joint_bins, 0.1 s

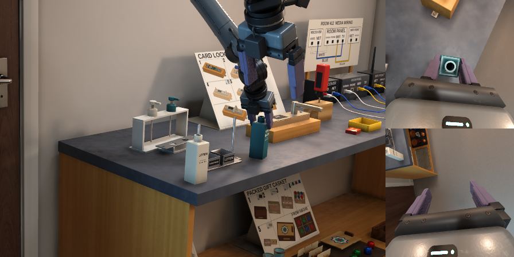R joints 36 47 -47 96 -69 -17 -124, 477 -202 378, 14 41 -90, 88 -47 -8, 94. L joints 14 40 -47 45 -11 -43 -55, 380 595 113, 13 54 -83, 97 -23 0, 45. Torso joints 786. Camera 582 -1376 580, -20 95 -25, 97 22 6

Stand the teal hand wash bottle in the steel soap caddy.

128 128 128 128 128 128 128 255 121 136 133 148 122 118 134 96 128
